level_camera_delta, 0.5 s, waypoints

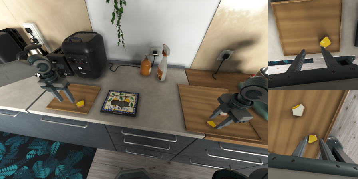R 446 536 268, 0 100 0, 5 0 -100, 48. L -421 515 402, 0 100 0, 100 0 -8, 63. Base. Head -6 46. Camera 587, 0 72 69, 100 0 0

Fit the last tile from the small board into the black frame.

R498523500 L500500500500500500500 B500500500 E501500
